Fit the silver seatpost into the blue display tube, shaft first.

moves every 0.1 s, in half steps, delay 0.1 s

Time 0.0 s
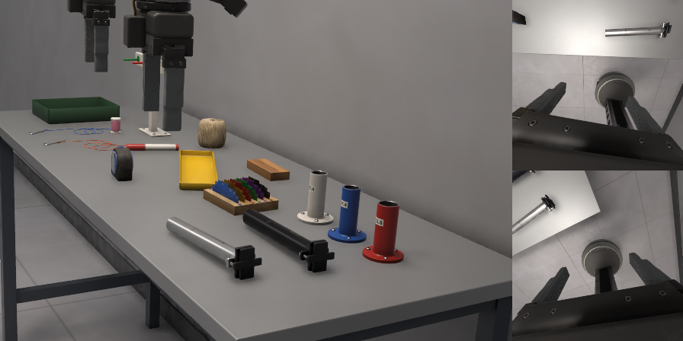C515 R470547481500600500532500405110e453442427 L433544571500600500532500405110e378454593

hold
B501500496
B503500486
B505500472
R503500497 L505500496 B508500459
B511499447
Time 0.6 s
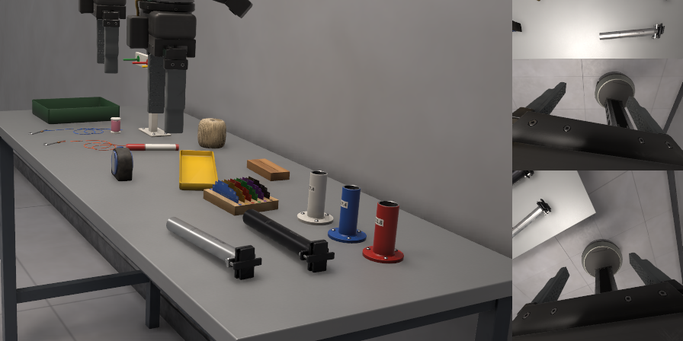C515 R474547471500600500523500403110e452442421 L445544565500600500523500403110e389454592

B513499437
R503502497 B514499430
L501500497 B515499426
B516499423
B516499423
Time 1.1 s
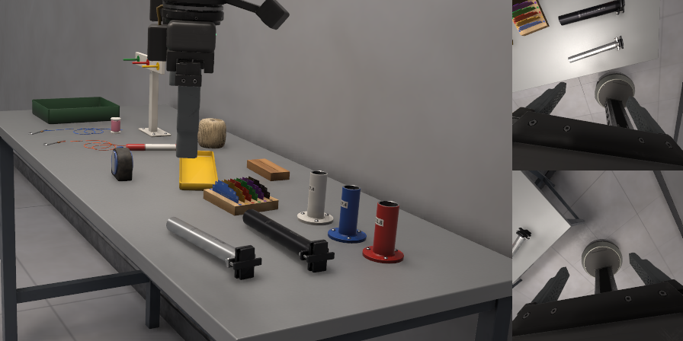C515 R482547445500600500499500400110e448442400 L476544542500600500499500400110e431454581

L501498497 B515499427
B513499432
L498498501 B512499440
B510499451
L497500503 B507499464
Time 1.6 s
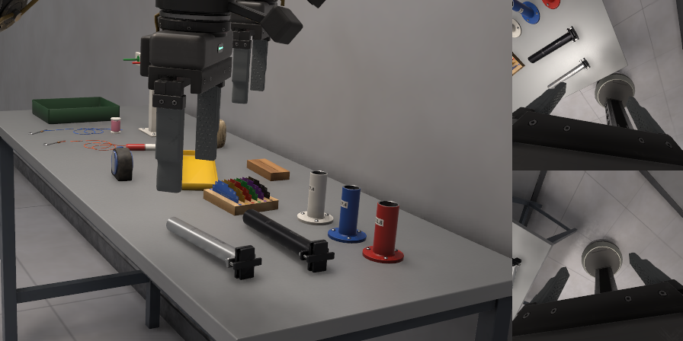C515 R483547416500600500475500403110e439442382 L501544511500600500475500403110e465454562

B504500479
R498498505 L496500506 B502500491
hold
hold
hold
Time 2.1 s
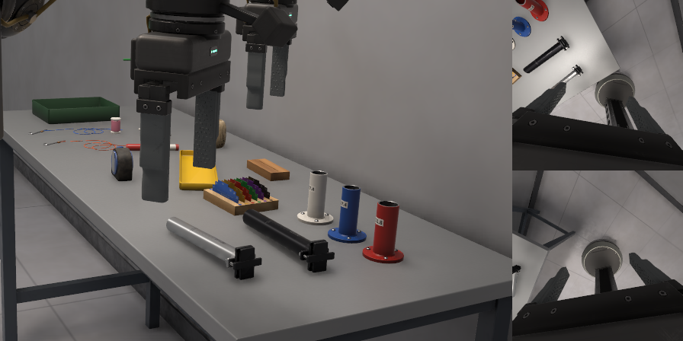C515 R482547414500600500472500404110e438442379 L503544509500600500472500404110e470454558

hold
L500500500
L496504508500502500500
L492512520501504502496
L484530542501510504500
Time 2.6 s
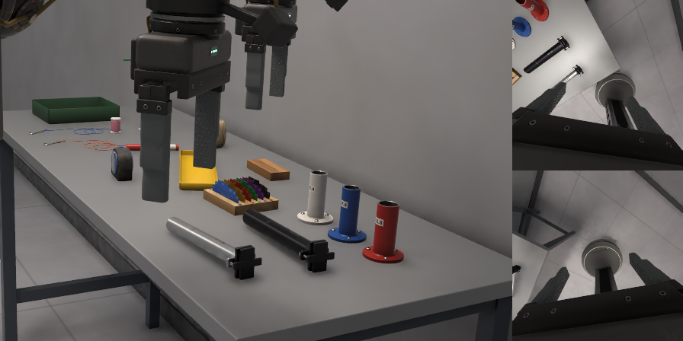C515 R482547413500600500472500404110e438442379 L502545510500600500471500404106e470454560

L476546562503516503491
L469560579504520505500
L467566584504522505487
L466570583505524507500
L468572580507526506488
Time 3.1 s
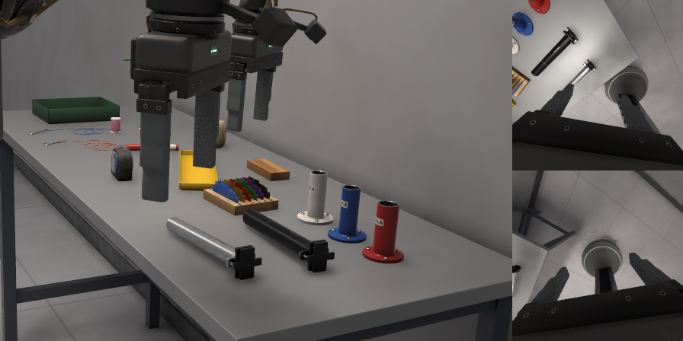C515 R482547414500600500472500404110e438442379 L495561530495600504454501411077e467464573

L471576577507526506500
L470580575507528506492
L472584570505528507500e497568539
L473588565505530509500e502566533
L475594560507532508500
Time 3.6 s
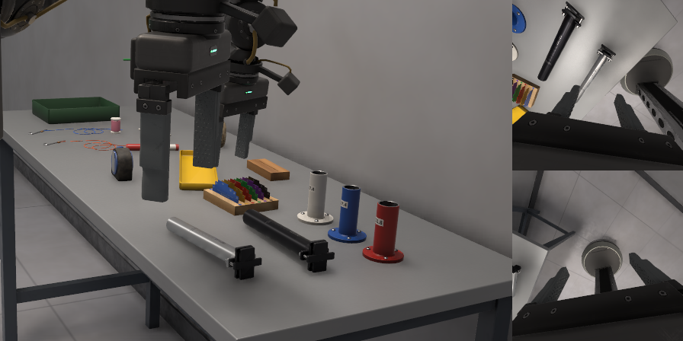C515 R482547414500600500472500404110e438442379 L489579546491599509436501423064e466479583

L479594553507534508500
L483596540507534506500
L486590531507532506500
L492568518506524504500
L495542508503514503500
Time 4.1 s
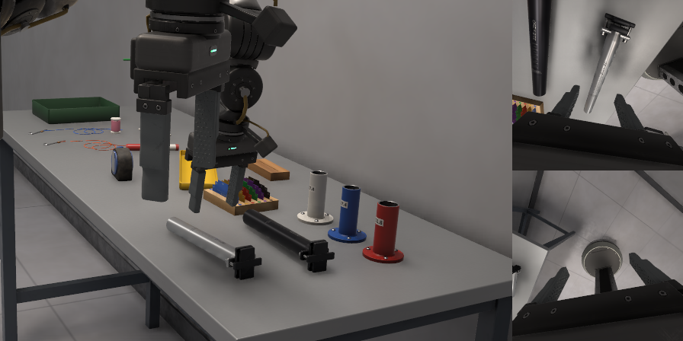C515 R482547414500600500472500404110e438442379 L484601555488598517418500443064e472491582

L498518501
hold
hold
hold
hold
L500506500500500500497
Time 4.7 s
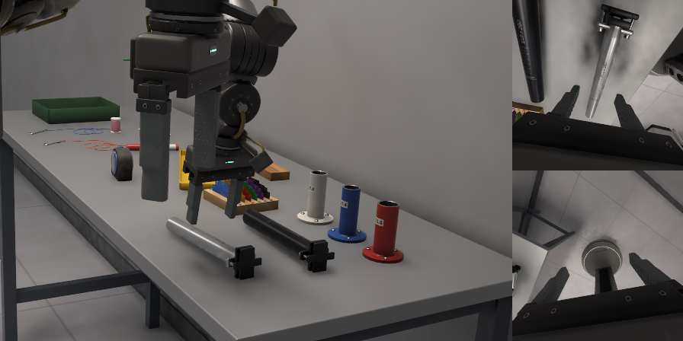C515 R482547414500600500472500404110e438442379 L484603555488598518417500444064e473492581

L498514501500500500493
L496530501
L494544502500502500495
L495554504
L495552504e525520480
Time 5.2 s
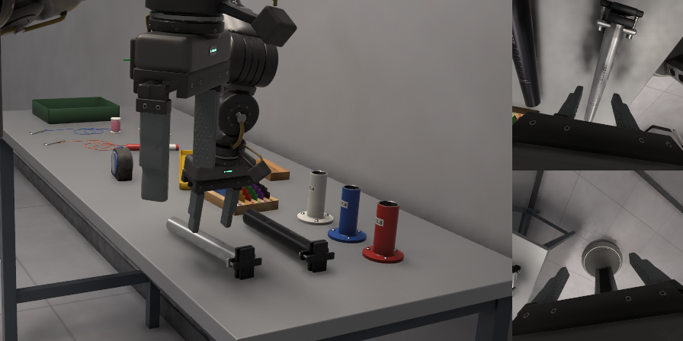C515 R482547414500600500472500404110e438442379 L483610556488598518417500445052e476496580

L497540503e521512482
L498524501
L500510500
L500502500500500500497
hold
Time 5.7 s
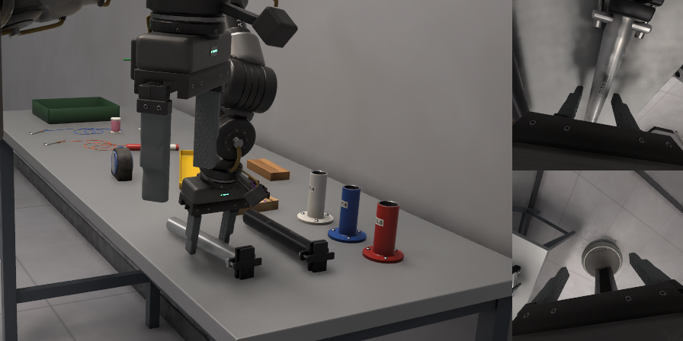C515 R482547414500600500472500404110e438442379 L483617556488598518416500445052e480498577

hold
L500500500500500500460
L500500500500500500460
L500500500500500500465
hold
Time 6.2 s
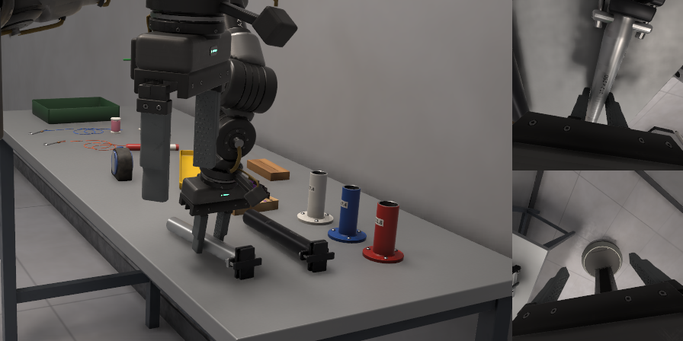C515 R482547414500600500472500404110e438442379 L483617556488598518416500445027e480498577

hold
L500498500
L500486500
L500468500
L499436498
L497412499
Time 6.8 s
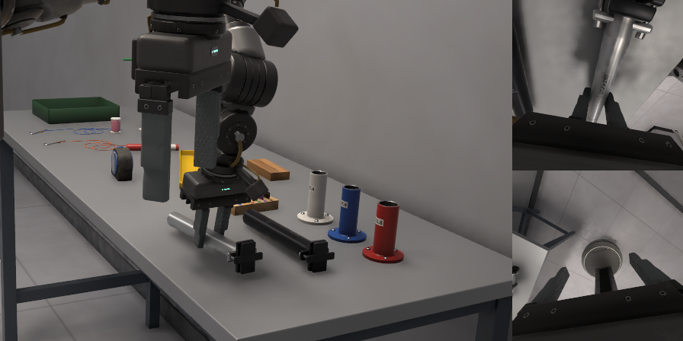C515 R482547414500600500472500404110e438442379 L483609556488598518416500445026e477495579

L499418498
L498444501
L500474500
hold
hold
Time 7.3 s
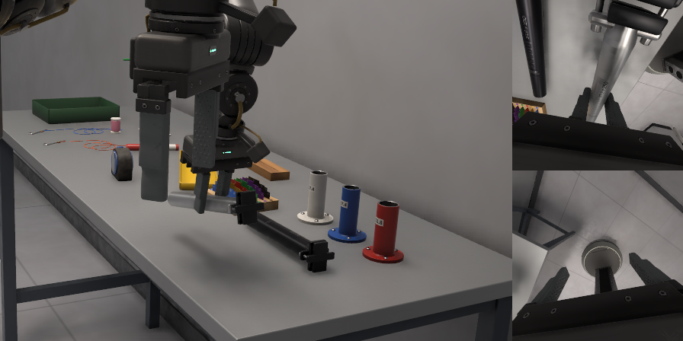C515 R482547414500600500472500404110e438442379 L483600556488598518416500445026e472487581

hold
hold
hold
L505490502497498497500
L515478505493496494500
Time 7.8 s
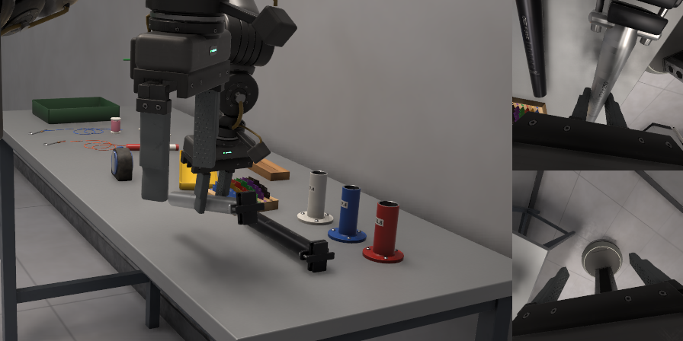C515 R482547414500600500472500404110e437442379 L484599557489598517417500445026e471487582

L535452513486494486500
L552428519482492479500
L564414523478490476500
L569414526476488475500
L573422524476488475500e423528545
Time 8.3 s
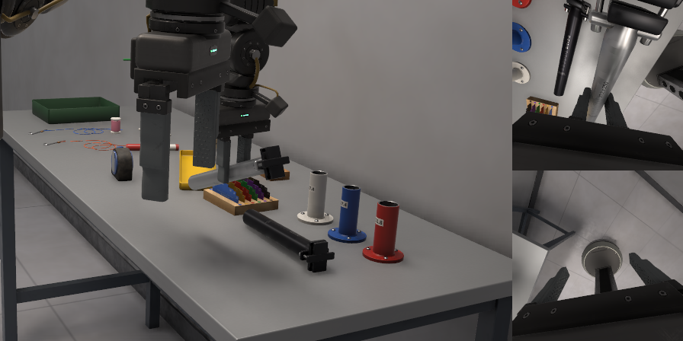C515 R482547414500600500472500404110e438442379 L495583561504600502421504439026e451489596

L575426524475488473500e437520532
L578432527474488471500e448508521
L579436529472488470500
L581444530471488468500
L581454530472486470500
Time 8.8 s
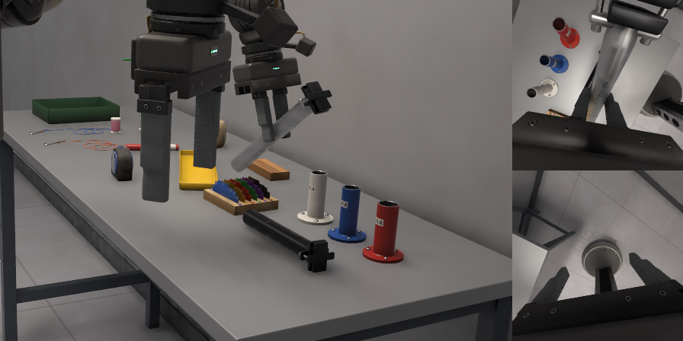C515 R482547414500600500472500404110e437442379 L514567568527594481429506430026e438492602

L582464532472486470500
L582468532472486470500
L582472532471488468500
L581474530471486468500
L580482532472486470500
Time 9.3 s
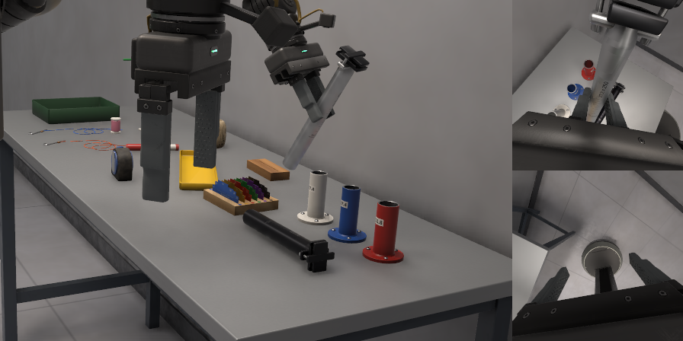C515 R482547414500600500472500404110e437442379 L534560576552577464438505421026e435497604

L581490534472486470500
L576506532474488471500
L568518528477488472500
L547522519482492481500
L525516510490494489500
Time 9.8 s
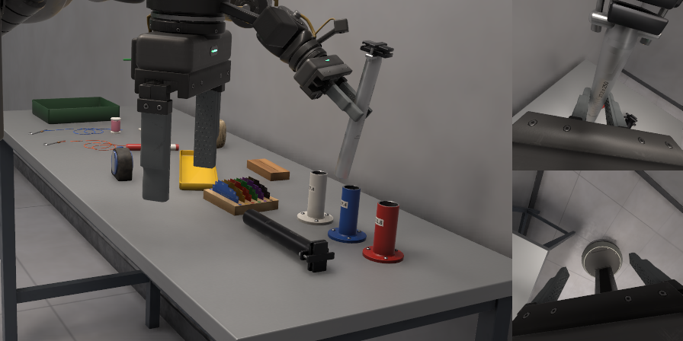C515 R482547414500600500472500404110e437442379 L552563583571555456447500415026e439507604

L509506501
hold
hold
hold
hold
L501504502
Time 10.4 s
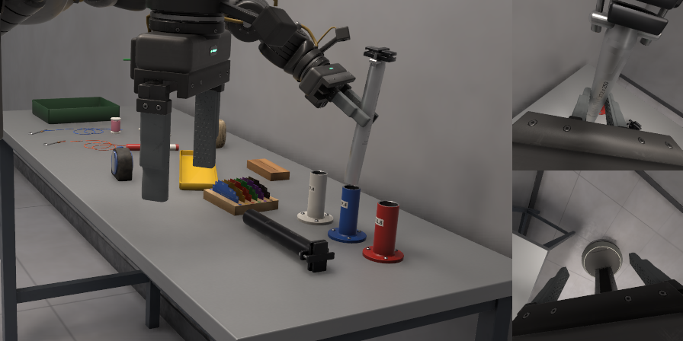C515 R482547414500600500472500404110e437442379 L552563583572554456448500415026e440508603

L499508503500502500500
L498510501
L500508500
L501506497
L503502497
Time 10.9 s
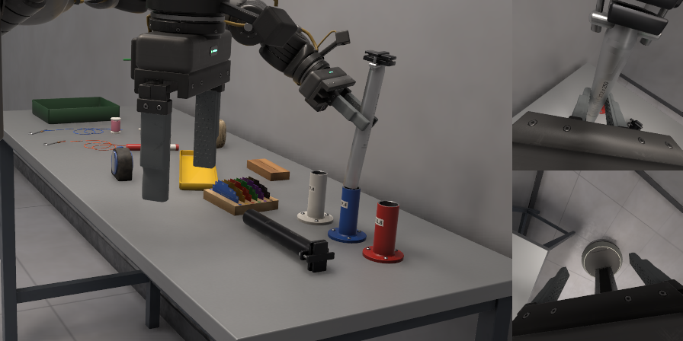C515 R482547414500600500472500404110e437442379 L552566584571554456447500415026e441509603

L503500497499500498500
L501500497499500496500
L496500501495500491500
L489498506493500486500
L486498509490500484500
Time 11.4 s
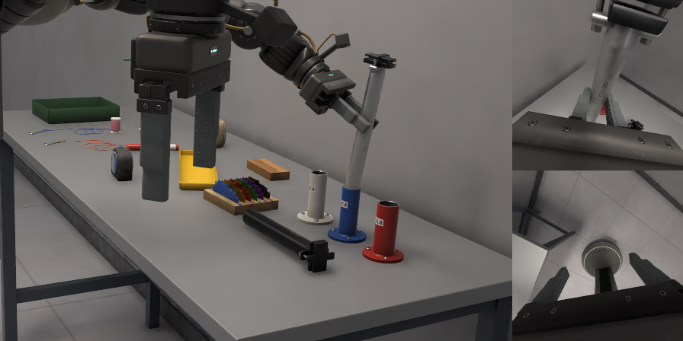C515 R482547414500600500472500404110e437442379 L552566584573551455447500415026e440509603

L484500510493500486500
L488504507494500489500
L491504503
L494502502
hold
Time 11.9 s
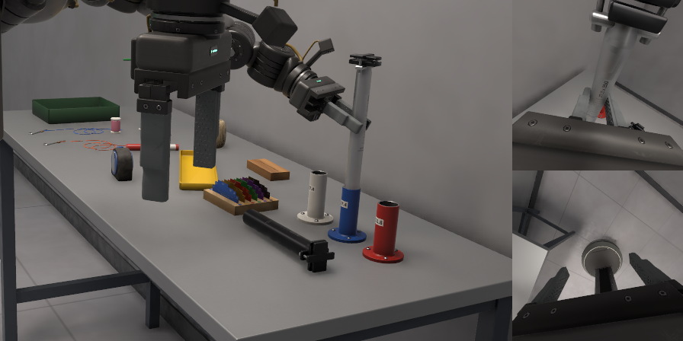C515 R482547414500600500472500404110e437442379 L549567585577541452447500415026e438508604

hold
L498504501
L498508501
L498520501500500500500
L498530501499500498500
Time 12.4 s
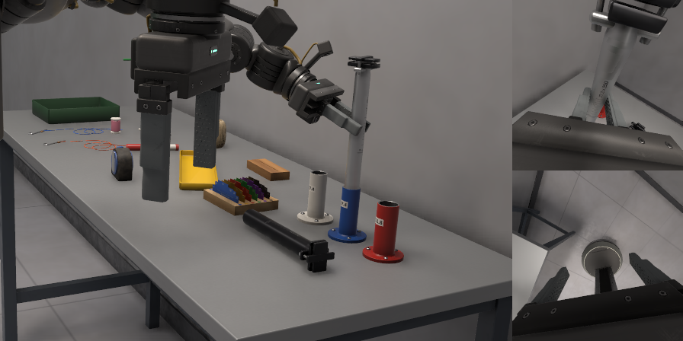C515 R482547414500600500472500404110e437442379 L549569585577541452447500415026e439509604

L500544500
L500550500
L500554500
L500556500
L500552500
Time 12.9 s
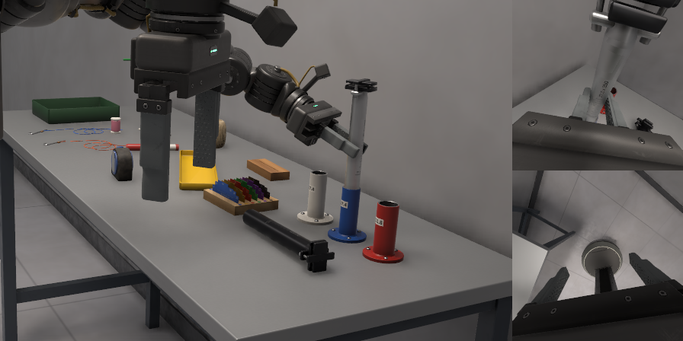C515 R482547414500600500472500404110e437442379 L549582585578541452447500415026e442517603

L500546500
L500530500
L500518500
hold
hold
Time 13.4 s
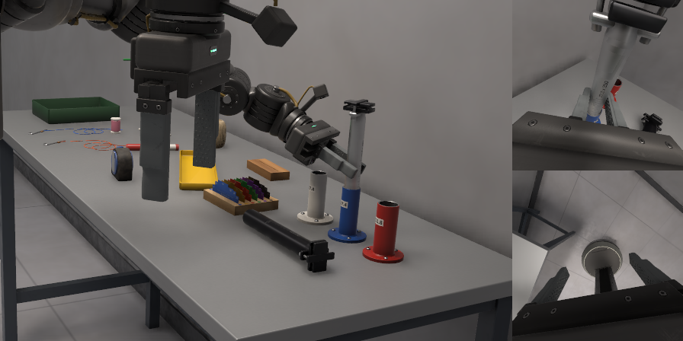C515 R482547414500600500472500404110e437442379 L549587585578540452447500415026e444521602

L500504500
hold
hold
L500504500500500500529
hold
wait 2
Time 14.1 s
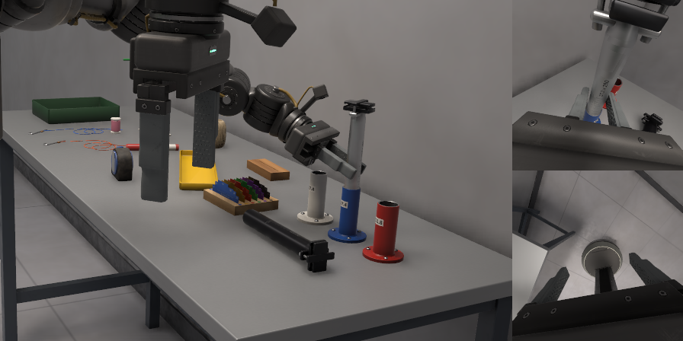C515 R482547414500600500472500404110e437442379 L549588585578540452447500415053e444522601

hold
hold
L496498499500500500527
L489498506
L476494515
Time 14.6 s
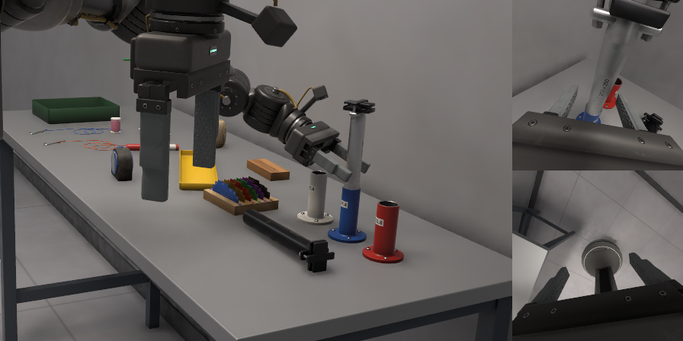C515 R482547414500600500472500404110e437442379 L548588586578540452447500415082e444521602

L458488526
L444486533
L439484537
L439484537
L441484537
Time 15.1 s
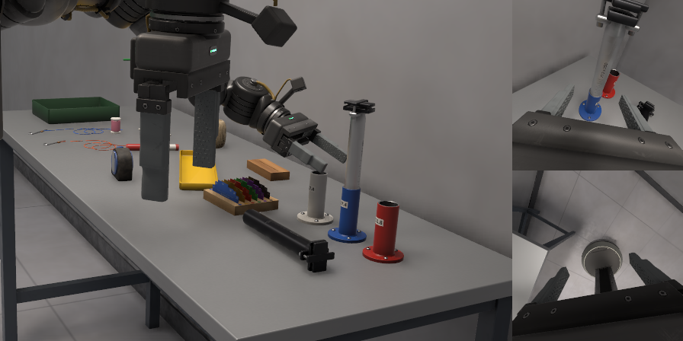C515 R482547414500600500472500404110e437442379 L536585593578541452447500415082e439513604

L450486531
L465490521
L481496511
hold
L498500501
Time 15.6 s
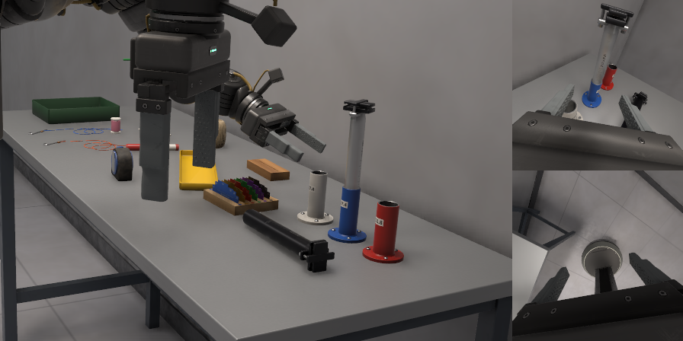C515 R482547414500600500472500404110e437442379 L529583598578540452447500415082e437509604

hold
hold
hold
hold
hold
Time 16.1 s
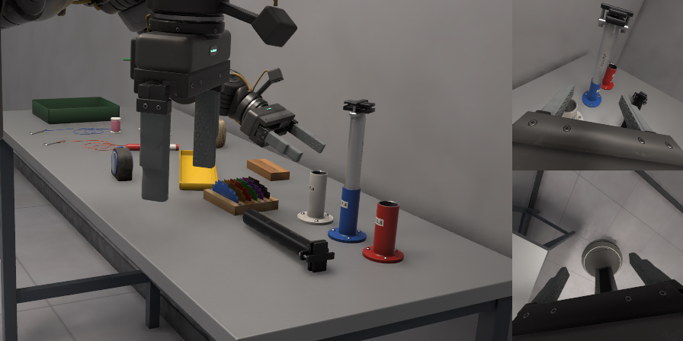C515 R482547414500600500472500404110e437442379 L528583598578540452447500415082e437509604

hold
hold
hold
hold
hold
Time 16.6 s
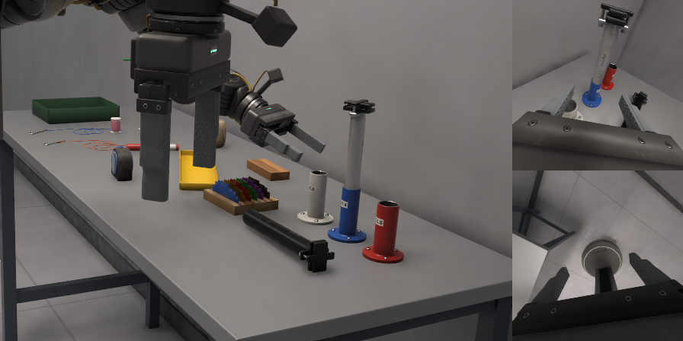C515 R482547414500600500472500404110e437442379 L529583598578540452447500415082e437509604

done
